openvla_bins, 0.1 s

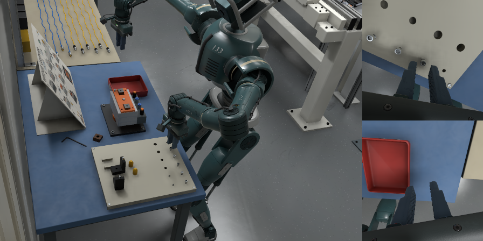R -277 -344 1871, -14 75 64, -60 -58 55, 24. L -35 90 1617, -13 75 65, -57 -59 57, 21. Base. Camera 1155, 13 -75 -65

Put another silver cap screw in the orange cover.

128 128 128 128 128 128 55 127 131 130 128 128 128 48 128 128 128
